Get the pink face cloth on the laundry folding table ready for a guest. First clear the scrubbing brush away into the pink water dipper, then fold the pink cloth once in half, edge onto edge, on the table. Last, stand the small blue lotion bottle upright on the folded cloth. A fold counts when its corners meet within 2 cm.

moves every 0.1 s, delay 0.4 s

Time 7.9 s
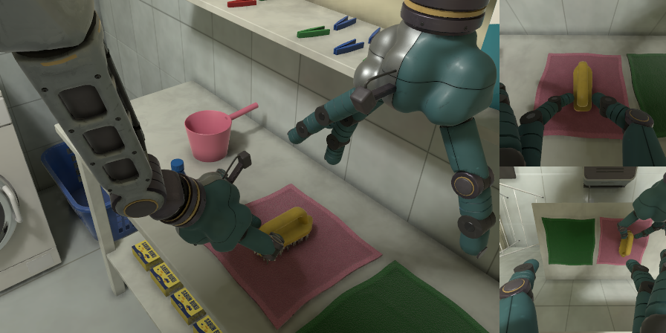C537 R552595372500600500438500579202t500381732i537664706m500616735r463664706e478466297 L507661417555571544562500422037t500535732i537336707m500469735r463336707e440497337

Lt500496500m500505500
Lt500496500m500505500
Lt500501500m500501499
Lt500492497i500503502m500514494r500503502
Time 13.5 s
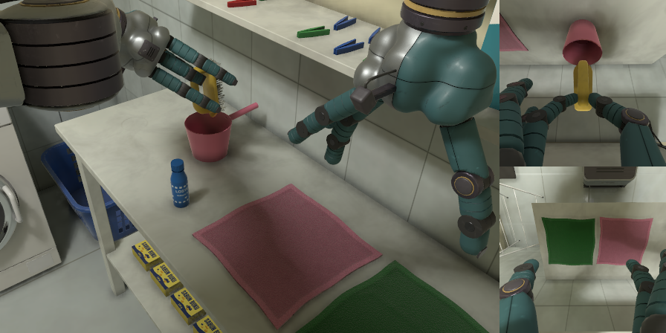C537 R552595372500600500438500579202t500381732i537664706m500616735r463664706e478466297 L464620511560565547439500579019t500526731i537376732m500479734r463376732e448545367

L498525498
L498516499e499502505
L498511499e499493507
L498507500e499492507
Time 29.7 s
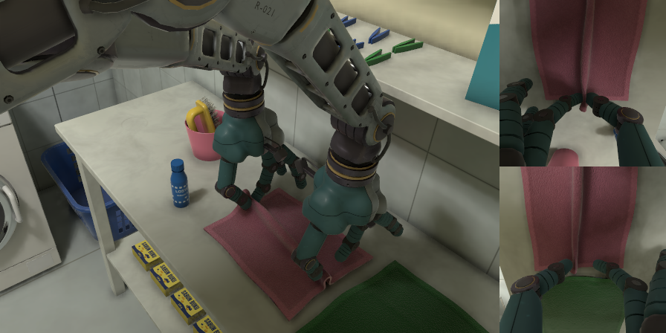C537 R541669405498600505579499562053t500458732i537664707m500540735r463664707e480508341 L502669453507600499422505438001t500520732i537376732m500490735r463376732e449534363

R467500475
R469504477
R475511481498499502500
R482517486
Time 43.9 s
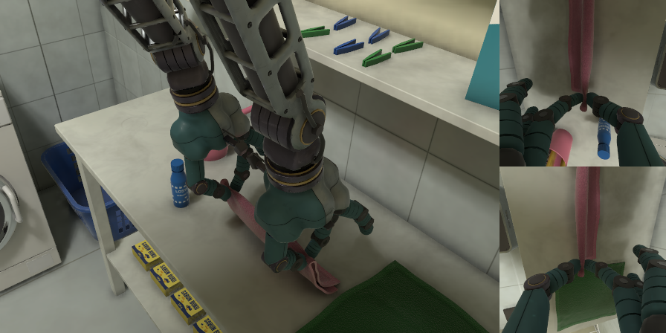C537 R525656393518596521576473559002t500483732i537624732m500512735r463624732e468476332 L487656442525596513424527440001t500520732i537376732m500490735r463376732e437490360

R485519487 L484519488501500499500
R488514490500500499500 L488515490501500499500
R491510493 L491510493e505511499
R494504497500500500500 L494505496e501504506
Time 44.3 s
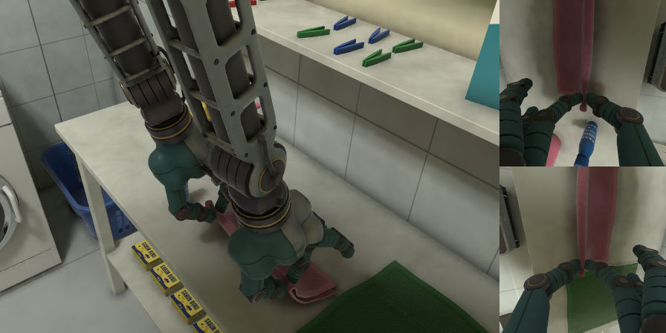C537 R517665387522595524575468558002t500483732i537624732m500512735r463624732e468480335 L479666435528595516426532441001t500519732i537376732m500490735r463376732e437491361

R497500499 Le500501507
hold
hold
hold
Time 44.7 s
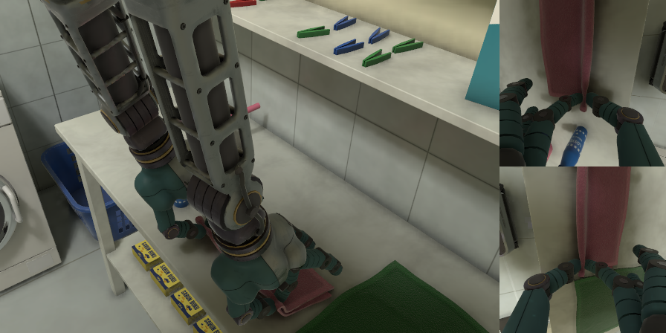C537 R513671383523594525574466558002t500483732i537624732m500512735r463624732e468483338 L475672432530594517426534442001t500519732i537376732m500490735r463376732e440496358

R499498500501500499500t500518491i500505498m500469484r500505498 L498497500t500482491i500495498m500530483r500495498
R499497500t500495497i500519490m500498494r500521489 Lt500504497i500479489m500501494r500479489
R498496499t500475500i500535478m500528499r500526486 L498496499t500527500i500475486m500469499r500475486
R498495499t500473500i500531480m500537500r500529482 L499496499t500529501i500472482m500463500r500472482
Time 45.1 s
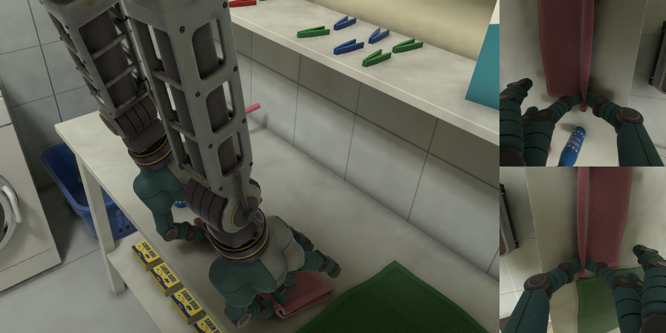C537 R512672383523594525574467558002t500483732i537624732m500512735r463624732e469483338 L475673432529594517426534442001t500519732i537376732m500490735r463376732e440496359

R498495499t500466501i500522484m500539502r500523483 L499495499t500531502i500477483m500460502r500477483
R498494499t500480501m500519501 L498495499t500517501i500485489m500480501r500485489
R497489498t500489500m500506500 L497492498t500508500i500492494m500493500r500492494
R496483497t500497500 L496488497t500502500
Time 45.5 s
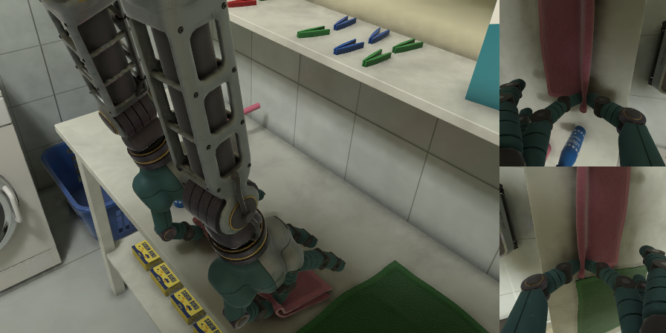C537 R512671383524594526574465558025t500471731i537649718m500524733r463646721e468482337 L474672432530594517426534442026t500531731i537355721m500477733r463355721e439495358

R494474496m500499500 L494479496m500501500
R493467496 L493472495500500501500
R496465495 L495468497498500503500i500498498r500498498e480468514
R501467495499500501500 L498469499497500505500e483474509
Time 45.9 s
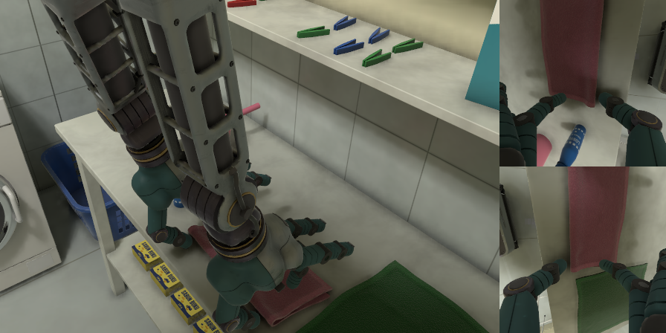C537 R511668382524594526574465557077t500447732i537664707m500551734r463664707e467478336 L474669431530594517426534442076t500553732i537335706m500449734r463335706e438492358

R504469495 L500469501497500506500r500497497e492486491
R512466489498500501500 L500464503496500507500i500497497e503500468
R520462480498500502500 L498455506494500509500e507507463
R525460475498500502500 L493456517494500510500e507510480
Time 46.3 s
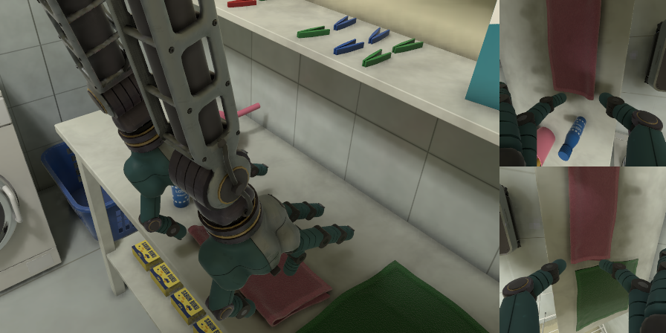C537 R510655380524594526574465557076t500447732i537664707m500551734r463664706e461467329 L472658429527595516425531441075t500553732i537338709m500449734r463338709e430479360

R528461473498500502500 L488465530495499511500i500496496r500496496e509514503
R527463476498500502500 L483479542496499509500
R525466478498500502500 L481489549497500507500
R518474483498501501500 L480495547497500505500
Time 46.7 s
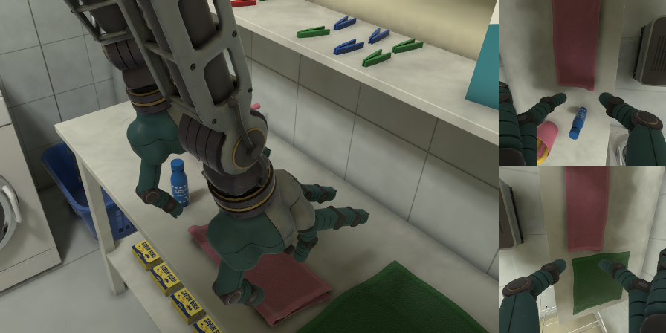C537 R516640374522595524574468558076t500447732i537664707m500551734r463664706e460457315 L472641431517598509422519440075t500553732i537339709m500450734r463339709e430478348

R511482489 L482497542497500504500
R505490494499500500500 L487497532499500503500
R501495498 L491497520500500502500
L495497509
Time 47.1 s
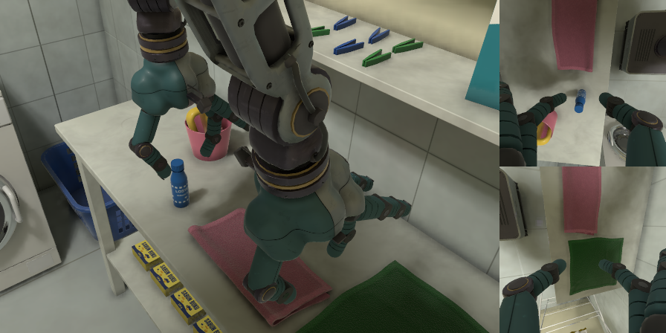C537 R527625364519596522575471559076t500447732i537664707m500551734r463664706e460451300 L465634449504600502421505438075t500553732i537339710m500450734r463339710e433484360

R499498499
hold
L499499500
hold
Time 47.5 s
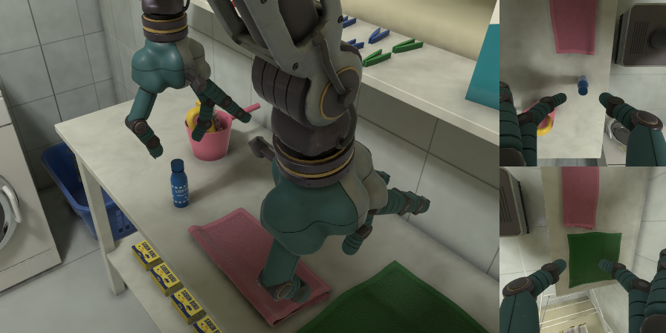C537 R529622362519596521575472560076t500447732i537664707m500551734r463664706e460450298 L460633460499600499421499439075t500553732i537339710m500450734r463339710e434488369

hold
hold
hold
hold
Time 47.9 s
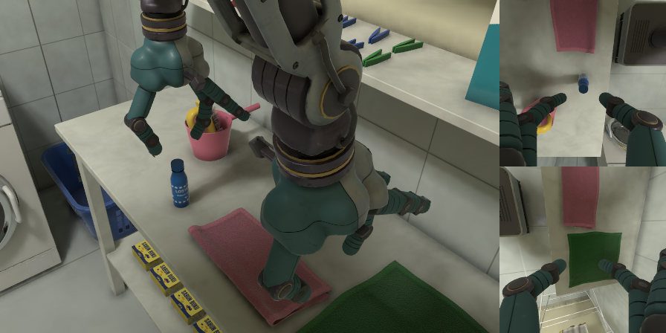C537 R529622361519596521575472560076t500447732i537664707m500551734r463664706e460450298 L460633461500600500421500438075t500553732i537339710m500450734r463339710e434488368

R499503505499500501500
R499510511498500502500
R499520520497500503500 L500499501
R500527529497500504500
R500533535496500506500 L499499500
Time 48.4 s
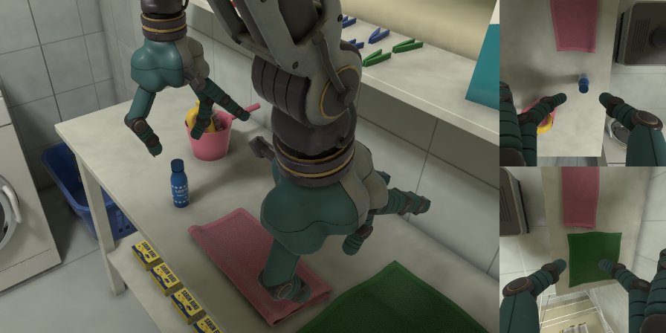C537 R529623362518596520576473560076t500447732i537664707m500551734r463664706e461451299 L460633461500600500421500438075t500553732i537339710m500450734r463339710e434488368

R500536537495500506500
R500537538496500505500
R499537539497500505500
R499537538497500505500
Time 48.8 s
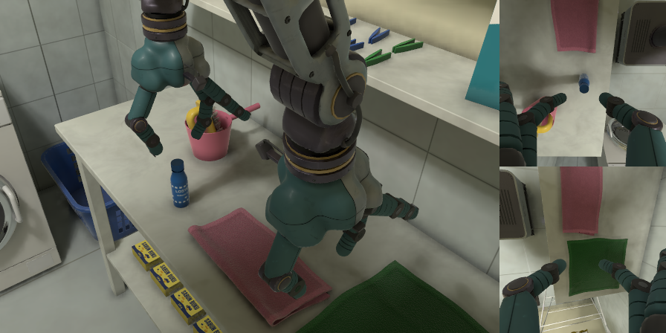C537 R529635374510598514577483561076t500447732i537664707m500551734r463664706e467462313 L460633461500600500421500438075t500553732i537339710m500450734r463339710e434488368

R500537537497500505500
R501536534497500505500
R501534529497500505500
R501530518498500504500
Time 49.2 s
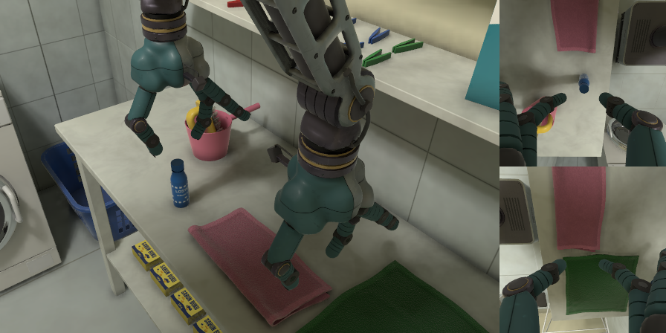C537 R529652390499600506579497562076t500447732i537664707m500551734r463664706e474483331 L460633461500600500421500438075t500553732i537339710m500450734r463339710e434487368

R501525507498500503500
R501516500
R500509499 L499498499
R500503499
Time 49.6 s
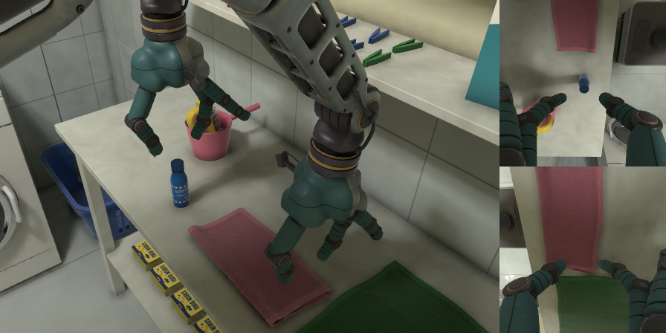C537 R529667402489599497578510562076t500447732i537664707m500551734r463664706e479507343 L460633461500600500421500438075t500553732i537339710m500450734r463339710e434487368

R499501499
R498499497
R497499495500500500500
R496499493
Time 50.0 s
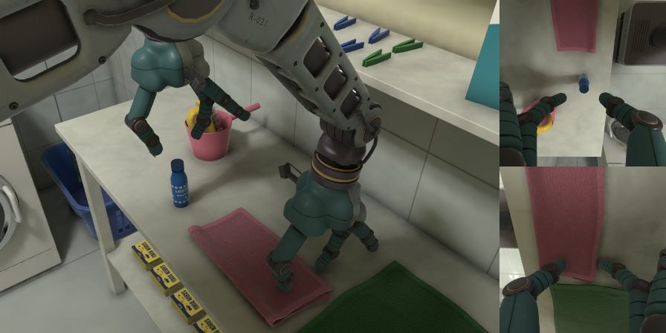C537 R529673402488599497578512561076t500447732i537664707m500551734r463664706e480514344 L460633461500600500421500438075t500553732i537339710m500450734r463339710e434488368

R496499493
R496499493
R496499493m500499500
R496499494
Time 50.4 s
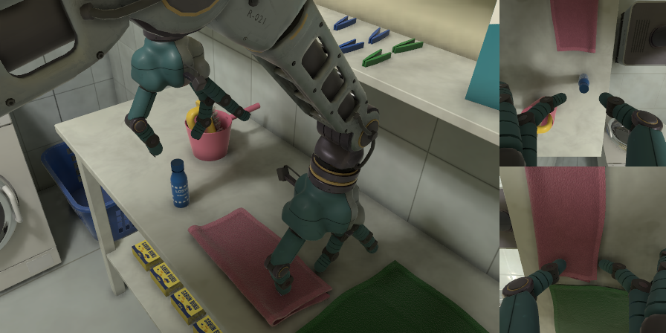C537 R529674401488599497578511562076t500447732i537664707m500551734r463664706e480512343 L460633461500600500421500438075t500553732i537339710m500450734r463339710e434488368

R496498494
R497498495
R498499496
hold
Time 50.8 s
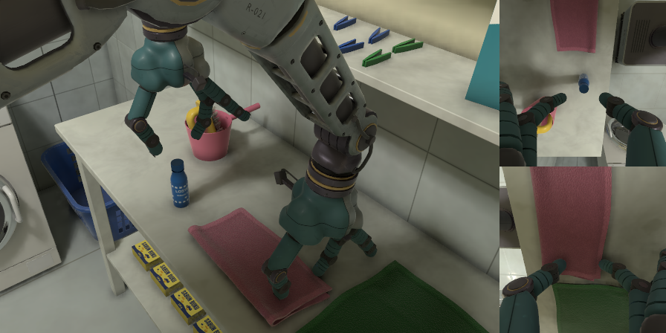C537 R527674398488599498578511562076t500447732i537664707m500551734r463664706e480509342 L460633461500600500421500438075t500553732i537339710m500450734r463339710e434488368

hold
hold
R498499498500500500500t500494500m500507500
R496499497501500499500t500489500m500514500
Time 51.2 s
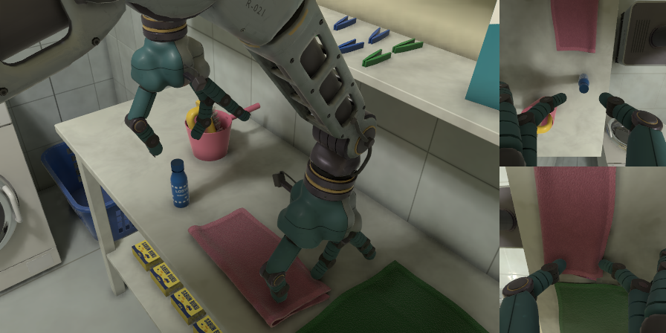C537 R527674397488599497578511562076t500447732i537664707m500550734r463664706e480509341 L460633461500600500421500438075t500553732i537339710m500450734r463339710e434488368

R496499497t500484500m500522500
R496498498501500499500t500484500m500526500
R497499498m500523500
R497499498500500500500m500517500
R497500498500500500500
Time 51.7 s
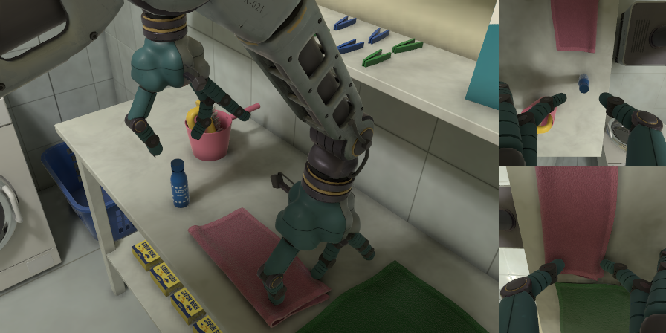C537 R526674396489599498578509562094t500438732i537664707m500559734r463664706e480507341 L460633461500600500421500438075t500553732i537339710m500450734r463339710e434488368

R497500498m500505500
R496499497500500500500m500501500
R496499497m500498500
R497499497m500495500
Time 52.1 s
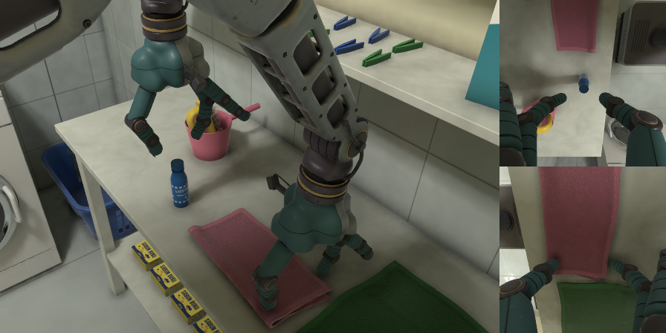C537 R525674395491600500578507562125t500427732i537664707m500580734r463664706e479504340 L460633461500600500421500438075t500553732i537339710m500450734r463339710e434488368

R497499497m500493501
R496499497m500492501
R496499497500500500500m500491501
Rm500491501
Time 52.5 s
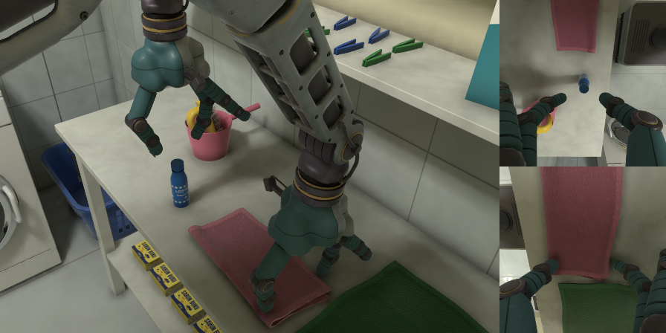C537 R524674394491600500578507562126t500427732i537664707m500581734r463664706e479503340 L460633461500600500421500438075t500553732i537339710m500450734r463339710e434488368

Rt500507500i500498501m500489500r500497503
R499499499t500516499i500494505m500477498r500490508
Rt500521498i500490508m500474497r500490508
Ri500490508m500482498r500490508
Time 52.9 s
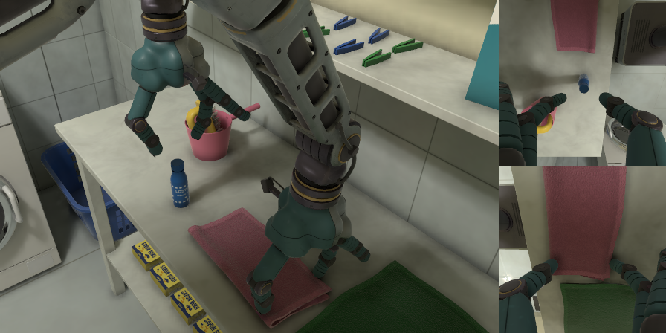C537 R523674394492600501578506562118t500427732i537664707m500573735r463664706e479502340 L460633461500600500421500438075t500553732i537339710m500450734r463339710e434488368

Rt500513499i500490508m500491499r500490507
R499497500t500509500i500490507m500496501r500490507
R500497499t500506501i500489507m500499501r500489507
Rt500504501i500489507r500489507
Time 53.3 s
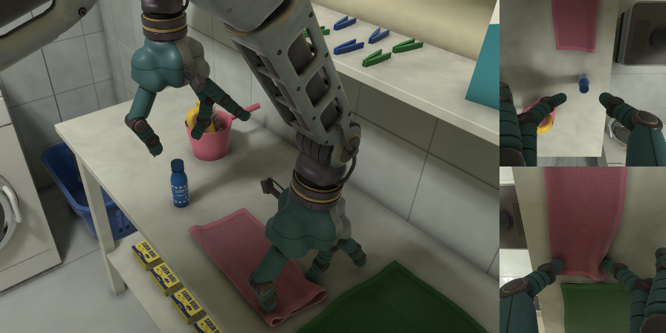C537 R522674393491600500578507562076t500445730i537655714m500548732r463654715e479502340 L460633461500600500421500438075t500553732i537339710m500450734r463339710e434488368

Rt500503501i500490506r500489506
R499498500i500498501m500500501r500498501
Ri500505497r500506496
R499497500500500499500i500509495m500500501r500510494
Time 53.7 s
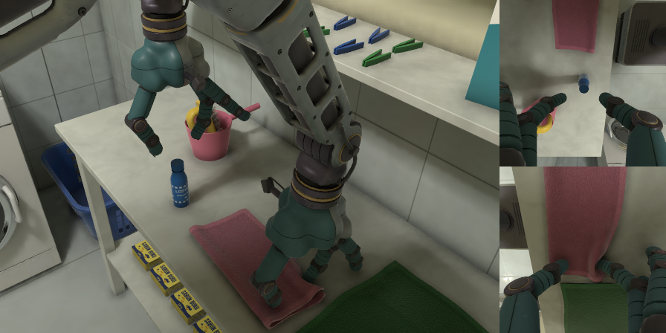C537 R523674393491600500578507562065t500453731i537644722m500546733r463643722e479502340 L460633461500600500421500438075t500553732i537339710m500450734r463339710e434488368

R501496501502500498500t500498500i500514491r500515491
R502495502503500496500t500496500i500518486m500501500r500516488
R501495500504500494500i500517486r500517487
R500494500506500492500
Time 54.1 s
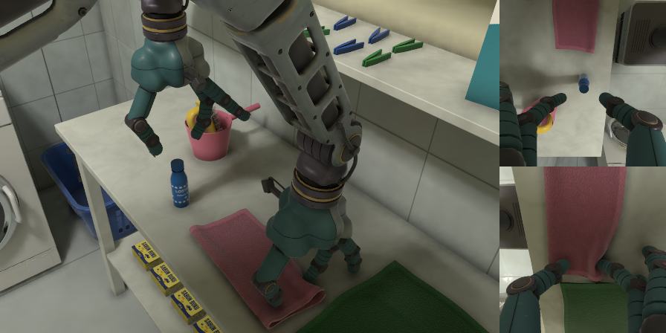C537 R523674393492600500578506562063t500455731i537643722m500546734r463642722e479502340 L460633461500600500421500438075t500553732i537339710m500450734r463339710e434488368

R499493499507500491500
R497493499507500492500r500502498
R497494498506500493500
R498496498504500495500
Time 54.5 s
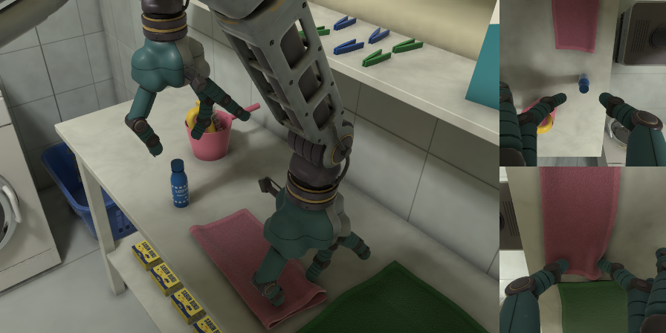C537 R524673394499600505579498562067t500452731i537661709m500547734r463660710e477498339 L460633461500600500421500438075t500553732i537339710m500450734r463339710e434488368

R498497499
hold
R499499500499500500500
hold
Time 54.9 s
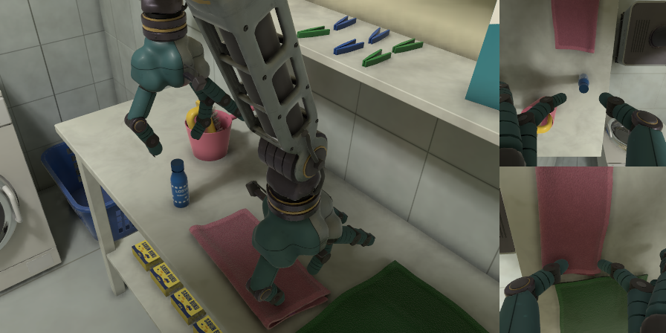C537 R524670394511598516577481561068t500451731i537664707m500547734r463664707e474489336 L460633461500600500421500438075t500553732i537339710m500450734r463339710e434488368

hold
R497495497499500501500
R495492494
R493491490499500502500
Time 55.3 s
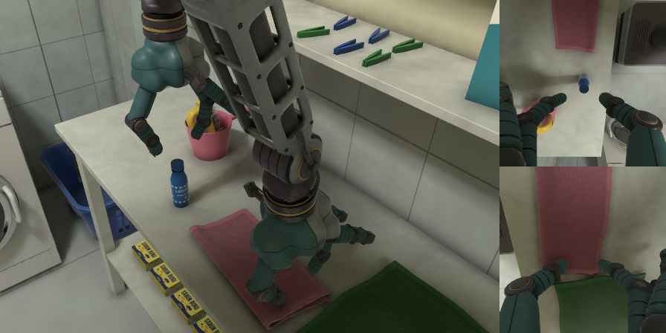C537 R524670394512598516577481561068t500451731i537664707m500547734r463664706e473489337 L460633461500600500421500438075t500553732i537339710m500450734r463339710e434488368

R491493487499500502500
R491496488498500502500
R492500491498500502500
R494504495
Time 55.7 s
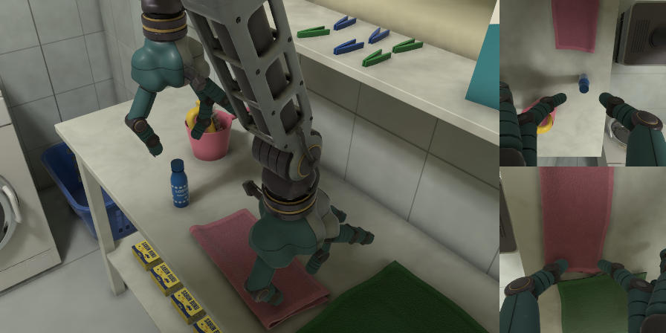C537 R522668392510598515577483561068t500451731i537664707m500547734r463664706e473487336 L460633461500600500421500438075t500553732i537339710m500450734r463339710e434488368

R497506497
R498506499
R499504500
R498501499
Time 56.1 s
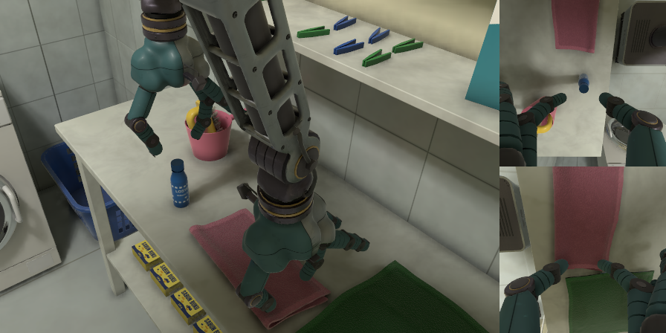C537 R519669388508599513578486561068t500451731i537664707m500547734r463664706e473486335 L460633461500600500421500438075t500553732i537339710m500450734r463339710e434488368

R497498498
R496498497
R496498497
R496498497
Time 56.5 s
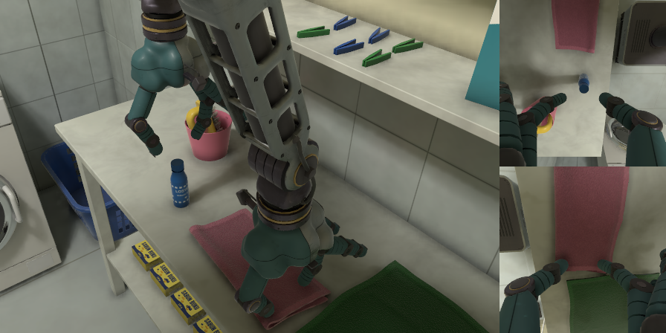C537 R519671388508599513578486561068t500451731i537664707m500547734r463664706e474488335 L460633461500600500421500438075t500553732i537339710m500450734r463339710e434488368

R496498497
R495499496
R496499497
R497498498
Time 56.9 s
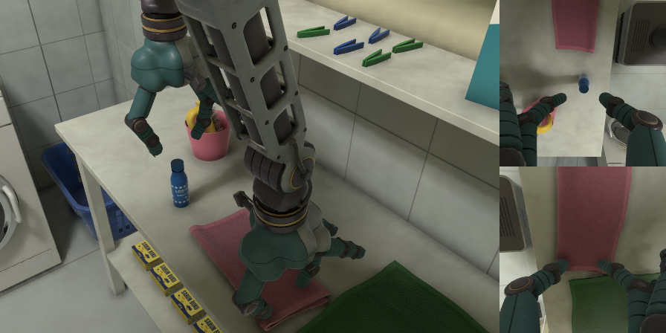C537 R517671387508599513578486561068t500451731i537664707m500547734r463664706e473487335 L460633461500600500421500438075t500553732i537339710m500450734r463339710e434488368

hold
hold
hold
hold
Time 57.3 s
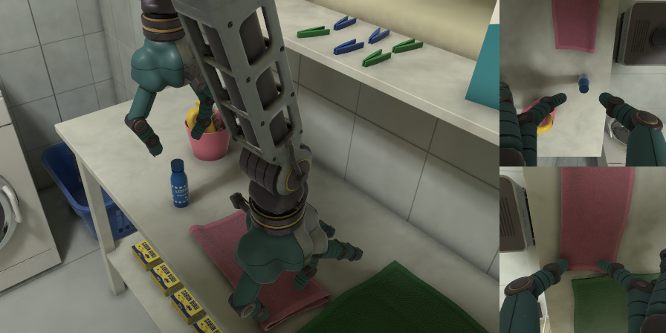C537 R516671386508599513578486561068t500451731i537664707m500547734r463664706e473486335 L460633461500600500421500438075t500553732i537339710m500450734r463339710e434488368

hold
R499499499
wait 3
R499493500 L498504499
R500486500 L497512499
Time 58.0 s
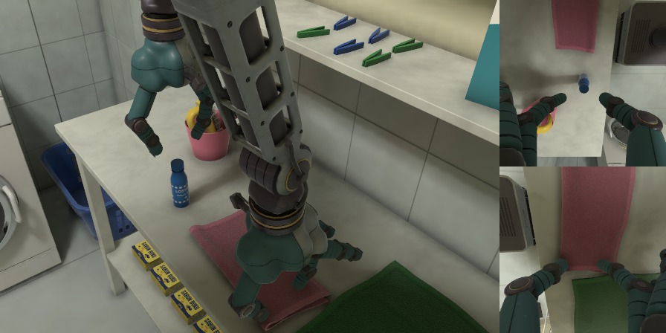C537 R516671386508599513578486561068t500451731i537664707m500547734r463664706e473486335 L460633461500600500421500438075t500553732i537339710m500450734r463339710e434488368

R501475500 L495522499
R503467498 L495529500
R508462492 L496533500
R513461485 L498533499
R518460478 L499532499
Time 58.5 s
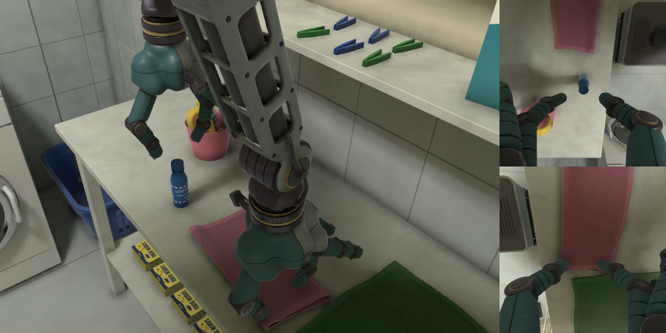C537 R516669386508599513578486561068t500451731i537664707m500547734r463664706e472484334 L460636461500600500421500438075t500553732i537339710m500450734r463339710e435489369

R520461474 L499530499
R521461473 L499523499
R521462474 L499515499
R519464475 L499506499
